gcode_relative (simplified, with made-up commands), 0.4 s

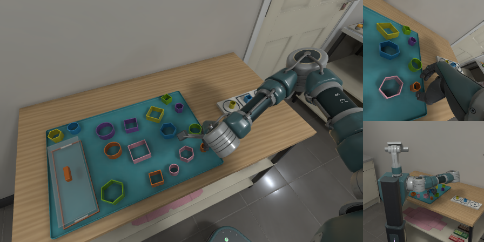R 435 -192 886, 0 -1 -100, 58 -81 1, 38, tips 15 20 124, 24 73 126, 7 73 126, -10 41 66, -21 39 60. Base. Camera 289 151 1493, 36 -47 -80, -77 -64 3

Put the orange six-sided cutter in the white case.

G91 G1 X0.6 Y0.0 Z-23.9 A0.0 B0.1 C4.1 S37.3
